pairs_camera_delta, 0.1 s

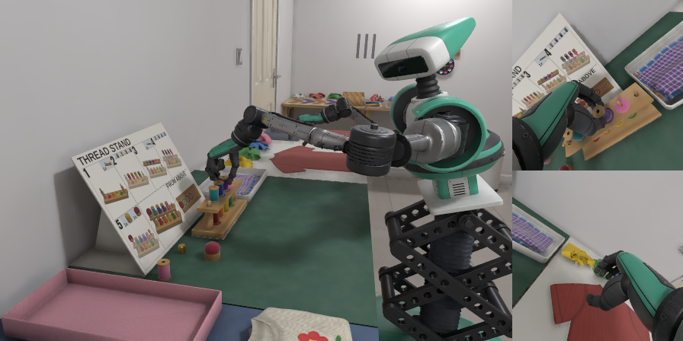R 169 -126 1642, -39 84 38, -87 -47 15, 47, tips 14 16 124, 21 78 125, 4 78 125, -13 78 122, -28 80 110. L -95 25 1172, -3 94 33, 95 13 -28, 18, tips 14 -28 124, 24 -63 126, 6 -61 125, -10 -43 56, -22 -41 51. Base. Camera 496, 1 -95 -30

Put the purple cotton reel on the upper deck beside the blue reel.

R: position x=+0 y=+0 z=+0 thumb thumb_x=+0 thumb_y=+0 thumb_z=+0 index index_x=+0 index_y=+0 index_z=+0 ring ring_x=+0 ring_y=+1 ring_z=+0 little little_x=+0 little_y=+0 little_z=+0 | L: position x=+0 y=+1 z=+0 grip=+1 thumb thumb_x=+0 thumb_y=+0 thumb_z=+0 index index_x=+0 index_y=-2 index_z=+0 middle middle_x=+0 middle_y=-2 middle_z=+0 ring ring_x=+0 ring_y=+0 ring_z=+0 little little_x=+0 little_y=+0 little_z=+0
